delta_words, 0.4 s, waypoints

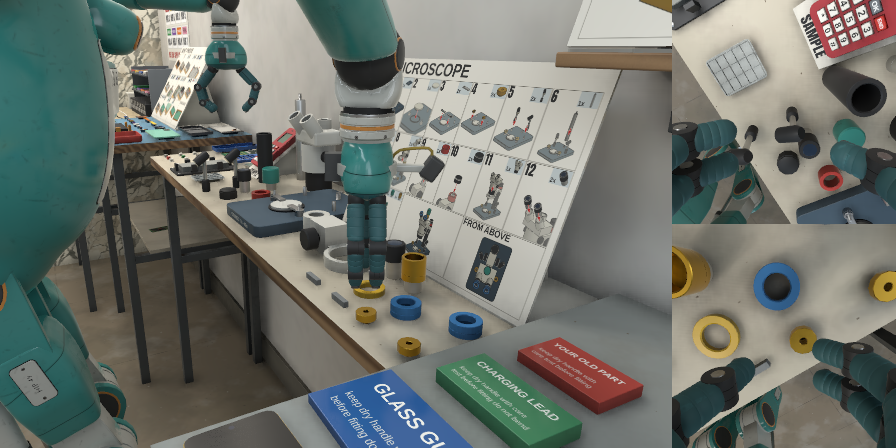R 34 242 582, 0 100 0, -4 0 -100, 38, tips 0 -28 145, 12 27 147, -12 27 147. L -240 133 1233, 0 100 0, 100 0 -2, 57, tips 0 38 136, 12 -37 137, -12 -37 137. Base. Camera 305, 0 31 95, 100 0 0

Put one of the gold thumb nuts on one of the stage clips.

R right 4 down 1 near 14 cw 5 open 1t500500500i500500500m500501500 L right 0 open 1t500500499i500500500m500500500
